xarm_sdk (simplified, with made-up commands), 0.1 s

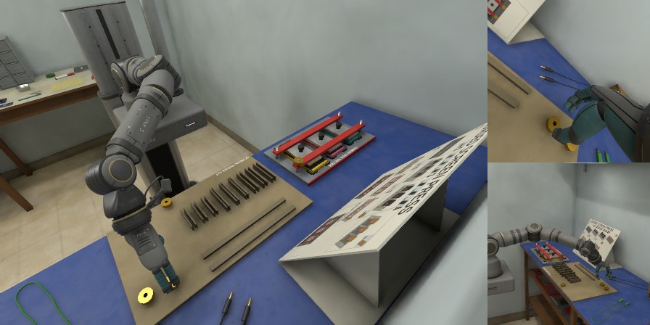R 660 -179 844, -1 0 -100, 99 -11 -1, 39, tips 13 14 104, 20 65 105, 6 66 105. Base. Camera 941 -152 1288, -64 41 -64, 59 80 -9
arm.set_servo_cartesian([660.2, -179.3, 843.7, -179.6, -0.1, 83.7])
arm.set_gripper_position(415)
arm.move_thumb(12.6, 13.5, 104.0)
arm.move_index(19.5, 65.4, 104.9)
arm.move_middle(5.8, 65.6, 104.9)
base.move(0.0, 0.0, 0.0)

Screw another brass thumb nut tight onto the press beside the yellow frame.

arm.set_servo_cartesian([661.5, -183.3, 832.0, -180.1, -0.2, 83.4])
arm.set_gripper_position(414)
arm.move_thumb(12.7, 13.6, 104.0)
arm.move_middle(5.8, 66.2, 105.1)
base.move(0.0, -0.2, 0.0)
